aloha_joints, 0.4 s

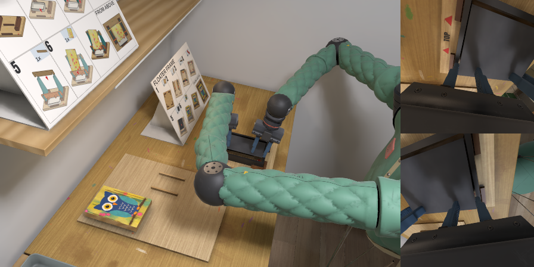R joints 71 68 -90 139 -114 73 163, 524 -249 72, 15 14 -98, -99 2 -15, 37. L joints 76 1 -89 85 -97 98 -5, 671 -249 72, -15 14 -98, -99 -2 14, 38. Torso joints 671. Base. Camera 504 957 1008, 17 -78 -60, -95 -28 10
[1.335, 0.023, -1.548, 1.477, -1.685, 1.718, -0.096, 0.34, 1.241, 1.194, -1.566, 2.423, -1.987, 1.283, 2.848, 0.34, 0.671, 0.000, 0.000, 0.000]

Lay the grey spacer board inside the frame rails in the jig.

[1.325, 0.016, -1.554, 1.465, -1.687, 1.711, -0.100, 0.33, 1.225, 1.198, -1.571, 2.415, -2.013, 1.268, 2.844, 0.33, 0.671, 0.000, 0.000, 0.000]
